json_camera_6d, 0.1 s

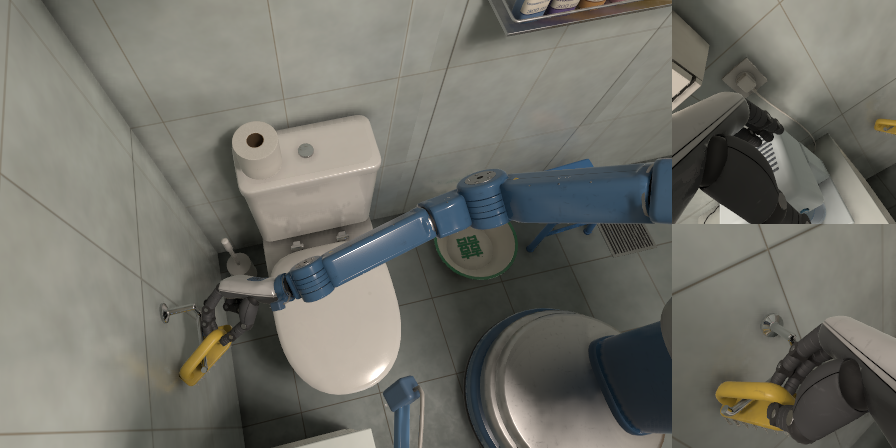R -277 256 1101, -49 83 28, -80 -55 24, 20, tips 21 46 176, 33 87 178, 8 87 178, -15 61 79, -31 59 73. L -41 321 512, 0 40 92, 97 -21 9, 136, tips 22 15 175, 30 -149 177, 6 -149 178, -18 -150 173, -40 -147 146. Camera 1849, 0 -40 -92
{"right": {"position": [-0.277, 0.256, 1.101], "rotation": [-0.353, 0.102, -0.930, -0.798, -0.551, 0.243], "gripper": 0.020, "thumb": [0.021, 0.046, 0.176], "index": [0.033, 0.087, 0.178], "middle": [0.008, 0.087, 0.178], "ring": [-0.015, 0.061, 0.079], "little": [-0.031, 0.059, 0.073]}, "left": {"position": [-0.041, 0.321, 0.512], "rotation": [-0.229, -0.893, 0.388, 0.973, -0.212, 0.087], "gripper": 0.136, "thumb": [0.022, 0.015, 0.175], "index": [0.030, -0.149, 0.177], "middle": [0.006, -0.149, 0.178], "ring": [-0.018, -0.150, 0.173], "little": [-0.040, -0.147, 0.146]}}

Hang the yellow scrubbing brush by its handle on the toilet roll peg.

{"right": {"position": [-0.278, 0.257, 1.101], "rotation": [-0.353, 0.101, -0.930, -0.798, -0.552, 0.243], "gripper": 0.006, "thumb": [0.021, 0.053, 0.174], "index": [0.032, 0.083, 0.177], "middle": [0.008, 0.083, 0.177], "ring": [-0.015, 0.062, 0.079], "little": [-0.030, 0.059, 0.073]}, "left": {"position": [-0.041, 0.321, 0.512], "rotation": [-0.229, -0.893, 0.387, 0.973, -0.211, 0.088], "gripper": 0.136, "thumb": [0.022, 0.015, 0.175], "index": [0.030, -0.149, 0.177], "middle": [0.006, -0.149, 0.178], "ring": [-0.018, -0.150, 0.173], "little": [-0.040, -0.147, 0.146]}}
